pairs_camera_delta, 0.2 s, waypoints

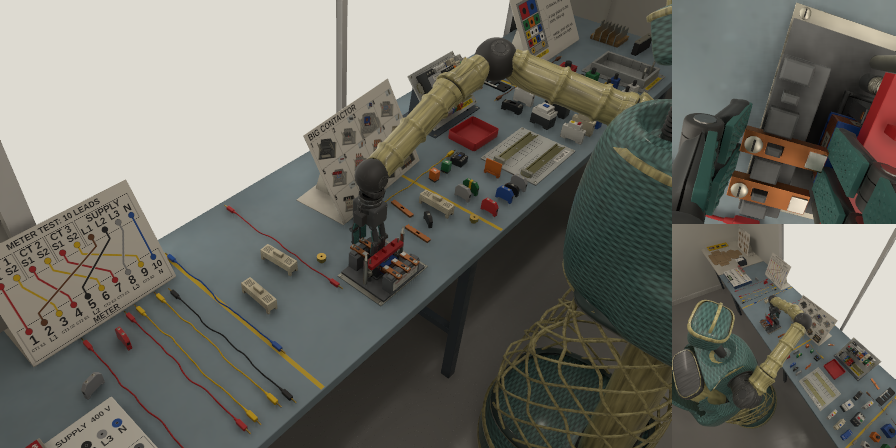R 90 49 1770, 0 74 67, 72 46 -51, 57. Base. Camera 1298, 0 -74 -67

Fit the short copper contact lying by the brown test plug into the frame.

position x=+0 y=-1 z=+0 grip=+5 | base forward=+0 left=+0 turn_left=+0.0
